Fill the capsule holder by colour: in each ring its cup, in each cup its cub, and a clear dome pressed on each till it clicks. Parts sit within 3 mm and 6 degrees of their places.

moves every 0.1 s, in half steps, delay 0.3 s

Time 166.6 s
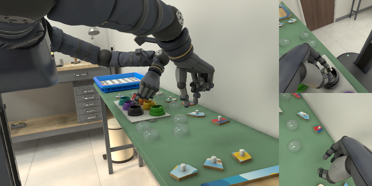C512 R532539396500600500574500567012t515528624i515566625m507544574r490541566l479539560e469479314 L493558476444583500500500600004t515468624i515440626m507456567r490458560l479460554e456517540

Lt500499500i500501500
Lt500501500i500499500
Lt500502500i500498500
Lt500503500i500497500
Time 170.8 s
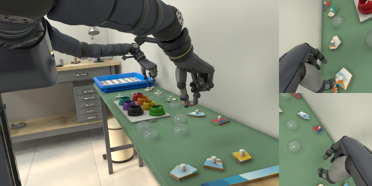C512 R532539396500600500574500567012t515528624i515566625m507544574r490541566l479539560e469479314 L514558592516598514433500574026t515482624i515424626m506457574r490459566l479461560e424505568

hold
hold
hold
L498512499
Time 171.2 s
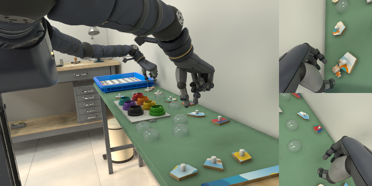C512 R532539396500600500574500567012t515528624i515566625m507544574r490541566l479539560e469479314 L515560598518597518430500571026t515482624i515424626m506457574r490459566l479461560e426506568

L497524500
L499538502500498500500
L500542500
L501534498
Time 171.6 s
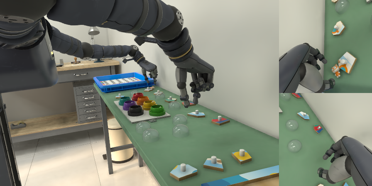C512 R532539396500600500574500567012t515528624i515566625m507544574r490541566l479539560e469479314 L514562598518597518430500572026t515482624i515424626m506457574r490459566l479461560e426507567

L500518500
L500508500
hold
hold
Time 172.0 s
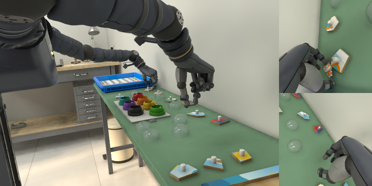C512 R532539396500600500574500567012t515528624i515566625m507544574r490541566l479539560e469479314 L514569598518597518429500571026t515482624i515424626m506457574r490459566l479461560e428509565

Lt500495500i500505500
hold
Lt500495500i500506500
Lt500496500i500506500
Lt500496500i500506500
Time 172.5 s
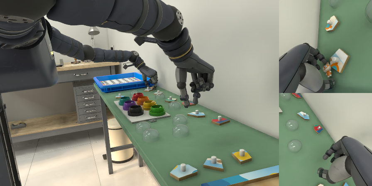C512 R532539396500600500574500567012t515528624i515566625m507544574r490541566l479539560e469479314 L515569598518597518430500571023t515480624i515426626m506457574r490459566l479461560e428510565

Lt500496500i500507500
Lt500499500i501505499
Lt500497499i501506498m500500498r500500498l500500498
Lt500496499m500500497r500500497
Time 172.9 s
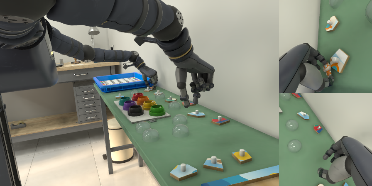C512 R532539396500600500574500567012t515528624i515566625m507544574r490541566l479539560e469479314 L514569598518597518430500571017t515475625i515430626m506457574r490459566l479461560e428510565

Lt500494499i500507499m500500497r500500497l501500497
Lm500500497r500500497l501499498
hold
hold
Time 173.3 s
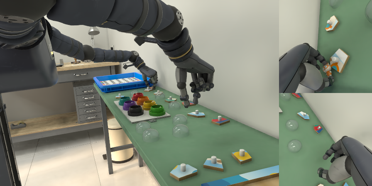C512 R532539396500600500574500567012t515528624i515566625m507544574r490541566l479539560e469479314 L514569598518597518429500571016t515476624i515432625m506457572r490459563l478461558e428510565

L500498500
L498490499e492490507
L494474491m500500499r500499499l500500499
L488458476
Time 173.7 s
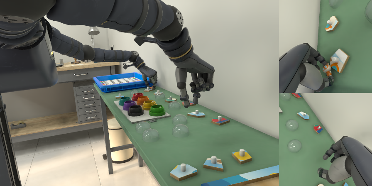C512 R532539396500600500574500567012t515528624i515566625m507544574r490541566l479539560e469479314 L514569598518597518430500571016t515476625i515432626m506457570r490459561l479460556e427509566

L473460452
L462472431
L458500423
L460524424
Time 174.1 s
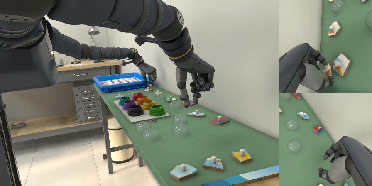C512 R532539396500600500574500567012t515528624i515566625m507544574r490541566l479539560e469479314 L511562593518597519429499571016t515476625i515432626m507457569r490459560l479460555e418507570

L467538440
L479538462
L490526480
L498512493
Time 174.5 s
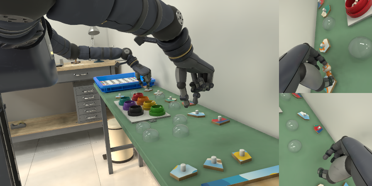C512 R532539396500600500574500567012t515528624i515566625m507544574r490541566l479539560e469479314 L503566578518597519429499571016t515476625i515433626m507457569r490459560l479460555e403506573

L500504500
hold
hold
Lt500497499i500503499
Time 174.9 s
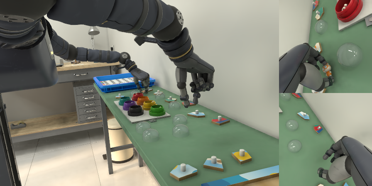C512 R532539396500600500574500567012t515528624i515566625m507544574r490541566l479539560e469479314 L502569575518597518429500571016t515476625i515433626m507457569r490459560l479460555e402507573

Lt500501500i500501500
Lt500501500i500498500
Lt500502500i500497500
Lt500503500i500495500
Lt500507500i500491500m500500501r500500501l500500501
Lt500504500i500491500m500500502r500501503l500500502
Lm500500504r500502503l500501503
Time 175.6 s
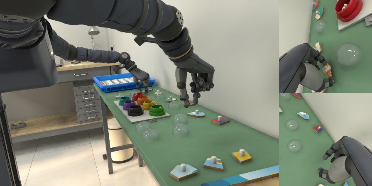C512 R532539396500600500574500567012t515528624i515566625m507544574r490541566l479539560e469479314 L502569575518597518429500571019t515478625i515431626m507457569r490459560l479460555e402507572

Lt500499500m500500504r500501503
Ll500500502
L500496500m500500502r500500502
L500488500i501500500
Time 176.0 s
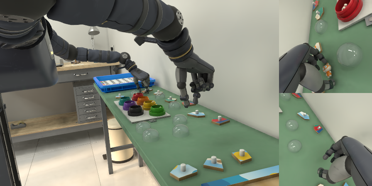C512 R532539396500600500574500567012t515528624i515566625m507544574r490541566l479539560e469479314 L502569575518597518429500571028t515483625i515422626m507457572r490460563l478461558e402507572

L500478500500496500500t500495500i500509500e496486505
L500470500498492503500i500512500e494480505
L499472502494484505500t500495500i500506500
L502484501490474507500t500495500i500505500
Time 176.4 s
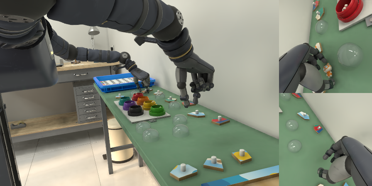C512 R532539396500600500574500567012t515528624i515566625m507544574r490541566l479539560e469479314 L502568575518597518429500571027t515482625i515422626m506457574r490460566l478461559e402505573

L503492502488470509500t500495500
L502496504486468509500t500497499i500506499m500500499r500499500
L500496503486466509500t500498500i500501500m499500500
L500498503485466506500
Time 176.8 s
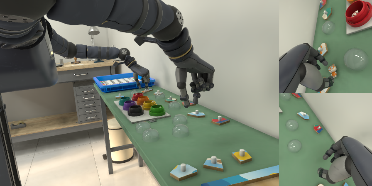C512 R532539396500600500574500567012t515528624i515566625m507544574r490541566l479539560e469479314 L502563575511598515420500560016t515475625i515432626m507457574r490460566l478460559e402503574

L500496503485468506500i500499500m500500501
L498498503484468505500
L499498504485466504500
L499498504485466504500
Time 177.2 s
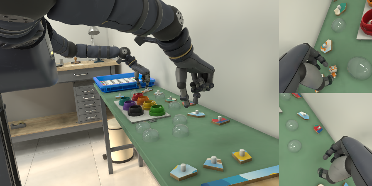C512 R532539396500600500574500567012t515528624i515566625m507544574r490541566l479539560e469479314 L502563576503600506408500538012t515473625i515434626m506457574r490459566l478460559e402503574

L499498502483468502500
L499498502483468502500
L499498504484468501500
L498498503483466500500
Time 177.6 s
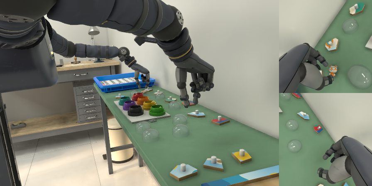C512 R532539396500600500574500567012t515528624i515566625m507544574r490541566l479539560e469479314 L501562576499600494401500514012t515473625i515434625m506457575r490459566l478460559e400502574

L498498503484466498500
L498496503484468498500
L498498503482468497500
L496498505484466495500
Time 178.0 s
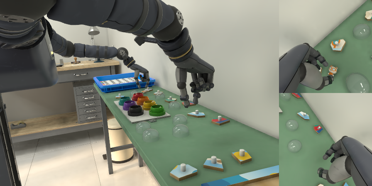C512 R532539396500600500574500567012t515528624i515566625m507544574r490541566l479539560e469479314 L501562576502598481401500489012t515473625i515434625m506457575r490459566l478460559e398501574

L496498502485466494500
L496498502485468494500
L496500502486468492500e483486502
L496498502486466492500
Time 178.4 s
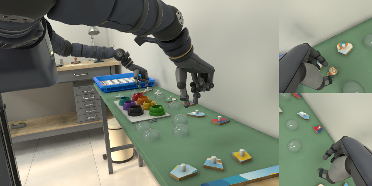C512 R532539396500600500574500567012t515528624i515566625m507544574r490541566l479539560e469479314 L501561577511595471406500465012t515473625i515434625m506457575r490459566l478460559e394500575

L496498502486468492500
L497500500487468490500
L497498500489472492500
L497498500492482494500
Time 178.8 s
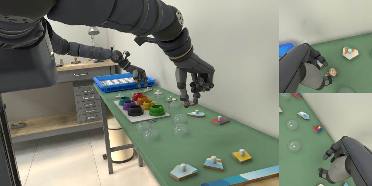C512 R532539396500600500574500567012t515528624i515566625m507544574r490541566l479539560e469479314 L500560577524591466417500444012t515473625i515434625m506457575r490459566l478460559e390497575

L499498502495490496500
L500500500
hold
hold
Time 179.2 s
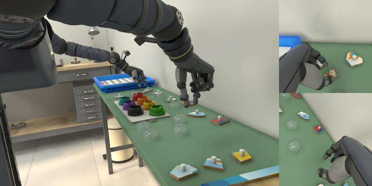C512 R532539396500600500574500567012t515528624i515566625m507544574r490541566l479539560e469479314 L500560577534587464428500431012t515473625i515434625m506457575r490459566l478460559e388497575

L500512500
L499524502
L499536502
L499542502
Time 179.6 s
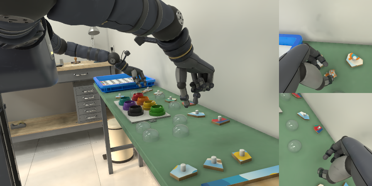C512 R532539396500600500574500567012t515528624i515566625m507544574r490541566l479539560e469479314 L500560577535586464429500430012t515473625i515434625m506457575r490459566l478460559e389497575

L502534501
L502520501
L500508500
hold
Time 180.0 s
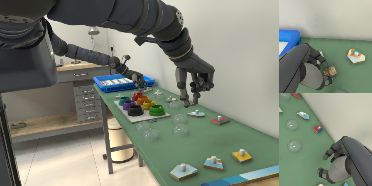C512 R532539396500600500574500567012t515528624i515566625m507544574r490541566l479539560e469479314 L500568577535587464429500430012t515473625i515434625m506457575r490459566l478460559e390500574

hold
hold
Lt499494500i500505500
hold
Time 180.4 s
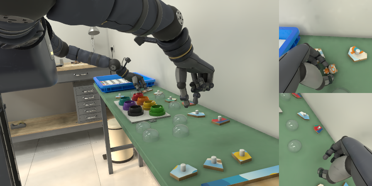C512 R532539396500600500574500567012t515528624i515566625m507544574r490541566l479539560e469479314 L500569577535586464429500430012t516472625i515434625m506457575r490459566l478460559e390501574

Lt499494500i500505500
Lt499497499
Lt500493498i501505499m500500498r500500499l501500499
Li501505498m500500497r500500497l501500498
L500500500i501506498m500500497l500500497
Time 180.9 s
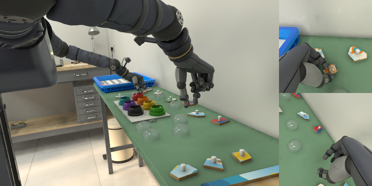C512 R532539396500600500574500567012t515528624i515566625m507544574r490541566l479539560e469479314 L500569577535586464429500430006t516469625i515438626m506457575r490459566l478460559e390501574

L500496500m500500497r500500497
L501484496504500501500i500505499m500500497r499500497l500500498
L502470484506500505500m500500497r499499498
L503456460510502510500
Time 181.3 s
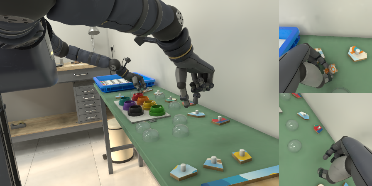C512 R532539396500600500574500567012t515528624i515566625m507544574r490541566l479539560e469479314 L500569577535587464429499430004t516467625i516439625m506457571r491460562l479460556e390501574

L504444435517502518500
L504444418523502522500
L504458408525504524500
L505474404525504527500e566526495
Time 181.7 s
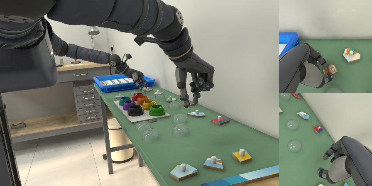C512 R532539396500600500574500567012t515528624i515566625m507544574r490541566l479539560e469479314 L500561570528592471428500430004t516467625i515439626m507456569r490459561l478460555e391499575

L506486402527504528500
L508492400529504527500
L506496399528504526500i501506498l500499499
L506498399528504526500m500500499r500500499
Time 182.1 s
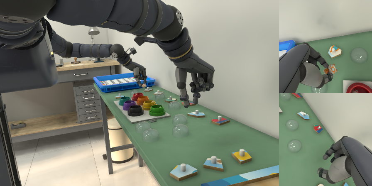C512 R532539396500600500574500567012t515528624i515566625m507544574r490541566l479539560e469479314 L501555550510599489427500432004t516467625i515439626m507457568r490459561l478460555e404504573

L505498401529504527500e621528446
L504498402529504527500e621520436
L504498405526504525500e616502432
L503498420522502521500e604466446
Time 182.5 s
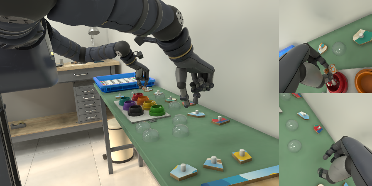C512 R532539396500600500574500567012t515528624i515566625m507544574r490541566l479539560e469479314 L501554530492599511425501434004t516467625i516439625m507456568r490459560l478459554e428513564

L503496447516500515500e581436466
L501498473508500509500e547450481
L499500492502500504500e518478493
hold
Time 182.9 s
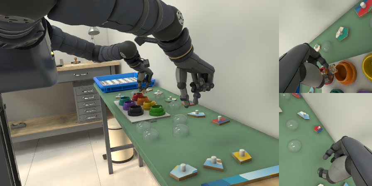C512 R532539396500600500574500567012t515528624i515566625m507544574r490541566l479539560e469479314 L501553513478593528423501436004t516467625i516439625m507456568r490459560l478459554e449507552

L499500502500500500500
Li501504499
hold
L500504500
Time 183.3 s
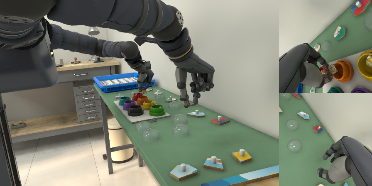C512 R532539396500600500574500567012t515528624i515566625m507544574r490541566l479539560e469479314 L501553513476593529423500436004t516467625i516439625m507456568r490459560l478459554e452504552

L500510500e502494501
L500516500e503488502
L500522500e504486501
L500526500e504486501
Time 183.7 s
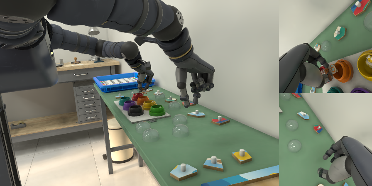C512 R532539396500600500574500567012t515528624i515566625m507544574r490541566l479539560e469479314 L501554512476593529423500436004t516467625i516439625m507456568r490459560l478459554e452504551

L500524500e504488501
L500518500e503494500
L502510501e503492500
L500504500t501497499i500503499e504486501
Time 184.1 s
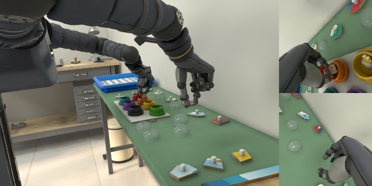C512 R532539396500600500574500567012t515528624i515566625m507544574r490541566l479539560e469479314 L501559512476593529423500436004t516467625i516439625m507456568r490459560l478459554e453501551

Lt500499500i500501500e502494501
Lt500502500i500499500
Lt500503500i500497500
Lt500504500i500496500
